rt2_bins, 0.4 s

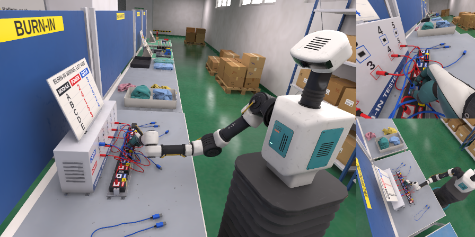R 546 -569 908, 67 -23 -71, -34 -94 -2, 1, tips 15 36 124, 17 59 125, 7 45 63, -10 43 56, -22 42 51. Base. Camera 642 489 1619, -31 -84 -44, -95 31 8

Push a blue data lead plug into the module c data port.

0 128 128 131 128 128 128 255 126 116 135 125 139 136 128 129 127 128 128 127 128 128 128 128 128 128
